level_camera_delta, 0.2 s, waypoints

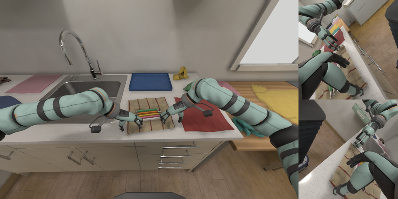R 107 399 277, 0 100 -3, -100 0 -5, 65, tips 13 2 105, 18 78 106, 3 80 105. L -83 402 242, 0 100 -1, -98 0 -20, 67, tips 13 -1 105, 17 -80 106, 3 -81 105. Base. Head 0 35. Camera 1363, 0 68 73, 100 0 0

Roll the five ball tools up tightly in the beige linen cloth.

R500502498501501500491t500504500i500494500m500494500 L500502500500497500489t500497500i500507500m500508500 B500500500
